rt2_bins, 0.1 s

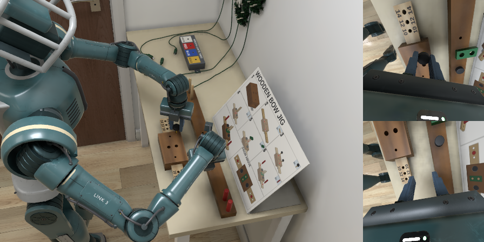R 507 -146 112, 0 35 -94, 100 0 0, 40. L 461 48 92, 0 -1 -100, 90 -44 0, 25. Base. Camera 245 -873 1185, 16 65 -75, 98 -21 3

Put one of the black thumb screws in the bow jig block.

0 128 128 128 128 128 128 163 123 128 127 128 127 154 254 128 128 128
